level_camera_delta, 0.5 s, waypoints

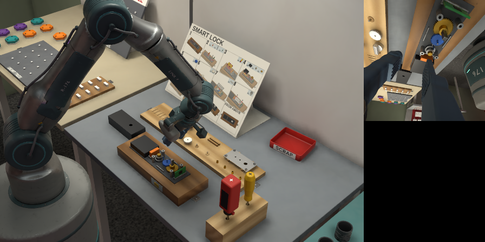R -52 1024 1242, -41 87 28, -69 -9 -72, 42. Camera 1158, 0 61 80, 100 1 0

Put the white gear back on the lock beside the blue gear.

R548554607459503467500
